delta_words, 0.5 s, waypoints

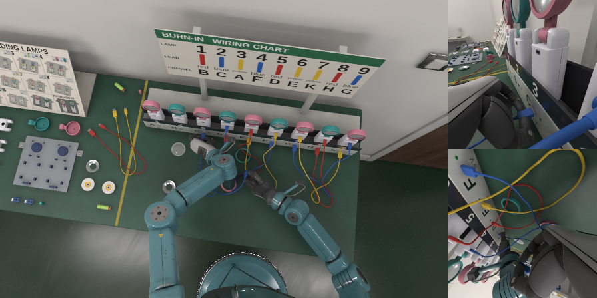R 82 1223 225, -68 -41 60, -44 89 11, 1, tips 19 35 107, 18 57 108, 7 44 67. L -73 1325 379, 7 80 60, 98 5 -17, 4, tips 17 -34 106, 18 -60 108, 6 -45 63. Base. Camera 1357, 1 97 24, 100 -1 0

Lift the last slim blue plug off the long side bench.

R down 1 away 1 tipaway 0 close 1t500502499i500498499m500500500 L right 2 up 1 away 8 tipaway 0 close 4t504482489i504519488m500500500 B500500500
